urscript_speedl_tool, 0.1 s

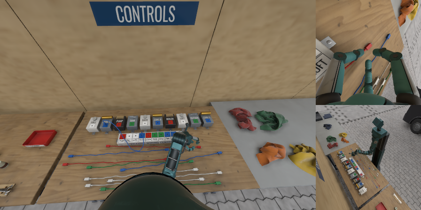R 250 713 317, 71 71 0, 35 -35 -87, 27, tips 0 -21 153, 19 11 152, -19 11 153. Base. Camera 771, 0 72 70, 100 0 0

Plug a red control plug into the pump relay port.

speedl(in_tool([0.012, 0.016, 0.090, -0.08, -0.03, 0.08]), a=5)
rq_move(209)
set_thumb([0.000, 0.000, 0.000])
set_index([0.000, 0.000, 0.000])
set_middle([0.000, 0.000, 0.000])
set_base([0.000, 0.000, 0.00])
